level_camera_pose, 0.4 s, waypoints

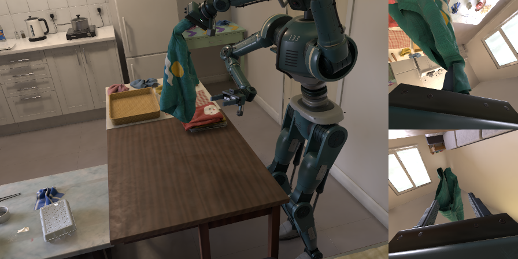R 59 640 1430, -76 -16 -63, 64 2 -77, 70. L -75 278 1325, -76 48 43, -65 -59 -48, 3. Base. Camera 1656, -4 48 88, 100 9 0
R515660607424484437564502423070 L481570581424548543435441452003 B500500500

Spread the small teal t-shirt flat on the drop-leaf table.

R515660607423483438563499422070 L481570581423548542436441451002
